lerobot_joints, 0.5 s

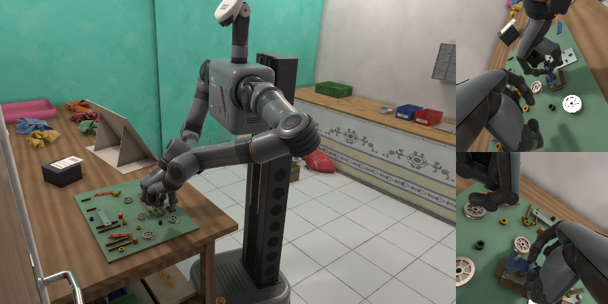R joints 17 12 -68 104 -14 -84 73, 415 93 828, -1 5 -100, 100 6 -1, 5, tips 17 29 108, 25 57 110, 6 45 64, -14 43 57. L joints 3 89 -38 136 67 -31 -6, 402 222 877, 0 0 -100, -55 83 0, 10, tips 17 -28 107, 26 -66 109, 6 -43 75, -13 -41 67. Torso joints 696. Base. Camera 569 1180 1511, -35 -85 -40, -93 37 3
{"right_j1.pos": 17.4, "right_j2.pos": 11.9, "right_j3.pos": -68.4, "right_j4.pos": 104.2, "right_j5.pos": -13.8, "right_j6.pos": -84.2, "right_j7.pos": 72.6, "right_grip.pos": 5, "right_thumb_x.pos": 16.9, "right_thumb_y.pos": 29.4, "right_thumb_z.pos": 107.8, "right_index_x.pos": 24.9, "right_index_y.pos": 57.3, "right_index_z.pos": 109.6, "right_middle_x.pos": 5.6, "right_middle_y.pos": 44.6, "right_middle_z.pos": 64.3, "right_ring_x.pos": -13.5, "right_ring_y.pos": 42.6, "right_ring_z.pos": 56.8, "left_j1.pos": 3.5, "left_j2.pos": 88.9, "left_j3.pos": -37.9, "left_j4.pos": 136.1, "left_j5.pos": 66.7, "left_j6.pos": -30.8, "left_j7.pos": -6.3, "left_grip.pos": 11, "left_thumb_x.pos": 17.3, "left_thumb_y.pos": -27.5, "left_thumb_z.pos": 107.1, "left_index_x.pos": 25.6, "left_index_y.pos": -65.5, "left_index_z.pos": 109.1, "left_middle_x.pos": 5.6, "left_middle_y.pos": -43.5, "left_middle_z.pos": 74.7, "left_ring_x.pos": -13.1, "left_ring_y.pos": -40.6, "left_ring_z.pos": 66.5, "t1.pos": 696.1, "forward.pos": 0.0, "left.pos": 0.0, "turn_left.pos": 0.0}

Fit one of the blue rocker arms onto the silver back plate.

{"right_j1.pos": 16.9, "right_j2.pos": 12.0, "right_j3.pos": -68.9, "right_j4.pos": 102.4, "right_j5.pos": -14.4, "right_j6.pos": -82.4, "right_j7.pos": 73.5, "right_grip.pos": 0, "right_thumb_x.pos": 18.1, "right_thumb_y.pos": 34.4, "right_thumb_z.pos": 105.5, "right_index_x.pos": 23.9, "right_index_y.pos": 51.8, "right_index_z.pos": 106.7, "right_middle_x.pos": 5.6, "right_middle_y.pos": 44.6, "right_middle_z.pos": 64.2, "right_ring_x.pos": -13.4, "right_ring_y.pos": 42.6, "right_ring_z.pos": 56.7, "left_j1.pos": 3.5, "left_j2.pos": 88.9, "left_j3.pos": -37.9, "left_j4.pos": 136.1, "left_j5.pos": 66.7, "left_j6.pos": -30.8, "left_j7.pos": -6.3, "left_grip.pos": 12, "left_thumb_x.pos": 17.3, "left_thumb_y.pos": -27.5, "left_thumb_z.pos": 107.1, "left_index_x.pos": 26.1, "left_index_y.pos": -65.6, "left_index_z.pos": 109.2, "left_middle_x.pos": 5.6, "left_middle_y.pos": -43.5, "left_middle_z.pos": 74.8, "left_ring_x.pos": -13.3, "left_ring_y.pos": -40.6, "left_ring_z.pos": 66.1, "t1.pos": 696.2, "forward.pos": 0.0, "left.pos": 0.0, "turn_left.pos": 0.0}
